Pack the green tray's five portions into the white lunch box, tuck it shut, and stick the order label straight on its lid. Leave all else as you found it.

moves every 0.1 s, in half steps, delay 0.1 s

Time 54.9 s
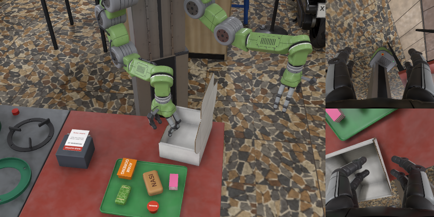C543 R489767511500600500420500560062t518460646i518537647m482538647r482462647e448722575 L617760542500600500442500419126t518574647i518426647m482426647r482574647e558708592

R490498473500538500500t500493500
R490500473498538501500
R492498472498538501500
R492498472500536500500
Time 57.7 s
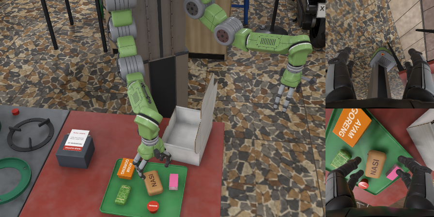C543 R478777469500600500587500550083t518450646i518549647m482549647r482450647e459717544 L617760542500600500442500419126t518574647i518426647m482426647r482574647e558708592

R493510481498532501500
R495508484498526501500
R496506490500516500500
R497502495499508498500
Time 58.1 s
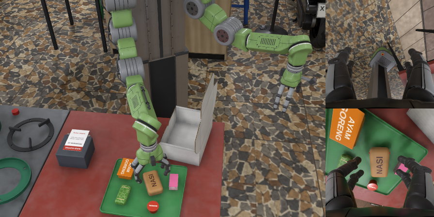C543 R477780465500600500595500531083t518450646i518549647m482549647r482450647e459716540 L617760542500600500442500419126t518574647i518426647m482426647r482574647e558708592

hold
hold
R499498503
R499500503t500505500i500497500m500497500r500502500
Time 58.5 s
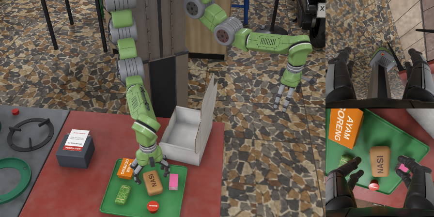C543 R476780464500600500596500528083t518450646i518549647m482549647r482450647e459716540 L617760542500600500442500419126t518574647i518426647m482426647r482574647e558708592

R500512504500502500500t500507500i500495500m500495500r500504500
R500526507499504503500t500506500m500495500
R500536507t500502500i500495500m500495500r500504500
R499538503500502500500i500495500m500495500r500505500
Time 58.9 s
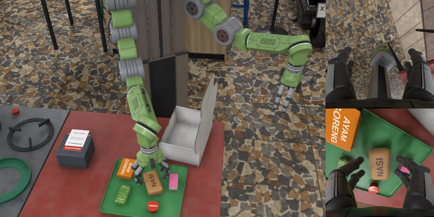C543 R476784465499600500596501527073t518456646i518545647m482545647r482453647e459717540 L617760542500600500442500419126t518574647i518426647m482426647r482574647e558708592

R499534503t500502500i500495500m500495500
R498526501t500504500i500495500m500495500r500505500
R499516503t500505500i500495500m500495500r500505500
Rt500505500i500495500m500495500r500505500
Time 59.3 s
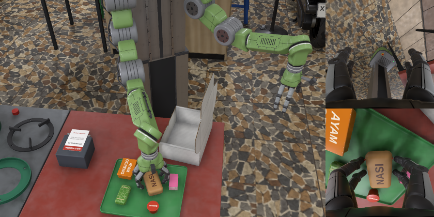C543 R477791465500600500596500526065t518459646i518540647m482540647r482458647e459719540 L617760542500600500442500419126t518574647i518426647m482426647r482574647e558708592

Rt500505500i500495500m500495500r500505500
Rt500505500i500495500m500495500r500505500
R498498501t500500501i500495500m500495500r500505500
Rt500499500i500499500m500501500r500505500
R498496501t500504499i500496499m500496499r500504499
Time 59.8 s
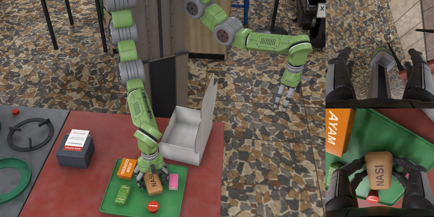C543 R477791465500600500596500526056t518462647i518535647m482535647r482464647e459719540 L617760542500600500442500419126t518574647i518426647m482426647r482574647e558708592

R498482501t500509498i500489498m500489498r500511498
R501464502t500513497i500482496m500482496r500517496
R511440502500496500500i500482496m500481496r500518496
R524422504500490500500t500512498i500482496m500482496
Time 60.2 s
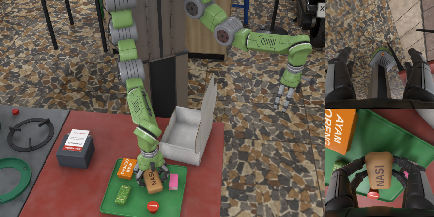C543 R477786465500600500596500526053t518464646i518534646m482534646r482465646e459718540 L617760542500600500442500419126t518574647i518426647m482426647r482574647e558708592

R545420507500480500500
R562432515500472500500
R563452536500466500500
R554468555502464499500
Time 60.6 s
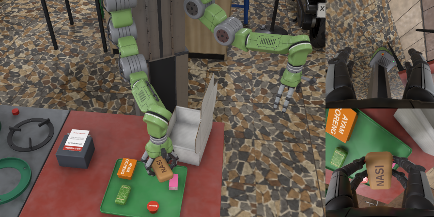C543 R487771467499600499591501541053t518465646i518533646m482534646r482465646e462714540 L617760542500600500442500419126t518574647i518426647m482426647r482574647e558708592

R546482575502462499500
R541488586502464499500e496512553
R538492592502464499500
R536494593502464499500
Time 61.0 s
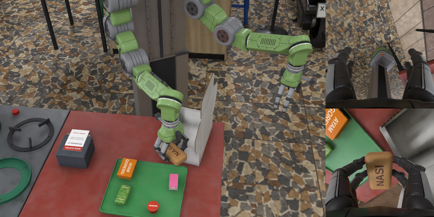C543 R498768486500600499575501566053t518465646i518533646m482534646r482465646e461715553 L617760542500600500442500419126t518574647i518426647m482426647r482574647e558708592

R534498597503462501500
R533500600503464501500
R533500600502464499500
R530500599502464499500
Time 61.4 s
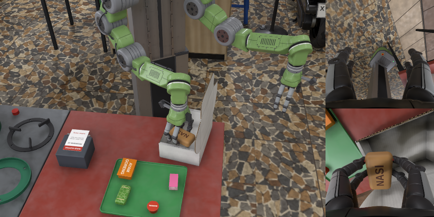C543 R504767503499600499557501582053t518465646i518533646m482534646r482465646e458716562 L617760542500600500442500419126t518574647i518426647m482426647r482574647e558708592

R528500596502466499500
R524500586502470499500
R519500564503476501500
R514500544503484501500
